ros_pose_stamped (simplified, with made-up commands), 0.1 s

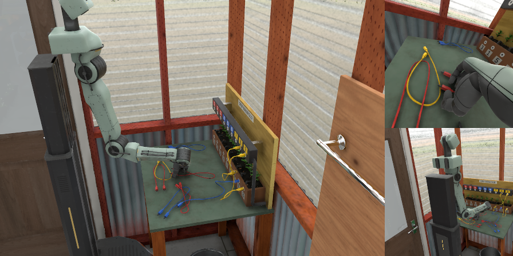R 445 3 9, -30 17 -94, 49 87 0, 11, tips 22 35 129, 24 78 130, 8 52 90, -13 48 79. Base. Camera 235 -1622 1121, 17 88 -45, 98 -20 -2
pose: {position: {x: 0.4449, y: 0.0033, z: 0.0088}, orientation: {x: -0.249, y: -0.953, z: -0.045, w: 0.168}}
gripper: {position: 0.0110}
thumb: {thumb_x: 0.0222, thumb_y: 0.0349, thumb_z: 0.1285}
index: {index_x: 0.0237, index_y: 0.0779, index_z: 0.1304}
middle: {middle_x: 0.0081, middle_y: 0.0522, middle_z: 0.0896}
ring: {ring_x: -0.0134, ring_y: 0.0484, ring_z: 0.0795}
base: {forward: 0.0000, left: 0.0000, turn_left: 0.000}

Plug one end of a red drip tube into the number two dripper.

pose: {position: {x: 0.4441, y: 0.0045, z: -0.0003}, orientation: {x: -0.253, y: -0.952, z: -0.046, w: 0.168}}
gripper: {position: 0.0111}
thumb: {thumb_x: 0.0223, thumb_y: 0.0346, thumb_z: 0.1291}
index: {index_x: 0.0234, index_y: 0.0786, index_z: 0.1305}
middle: {middle_x: 0.0081, middle_y: 0.0523, middle_z: 0.0897}
ring: {ring_x: -0.0134, ring_y: 0.0484, ring_z: 0.0796}
base: {forward: 0.0001, left: 0.0000, turn_left: 0.000}
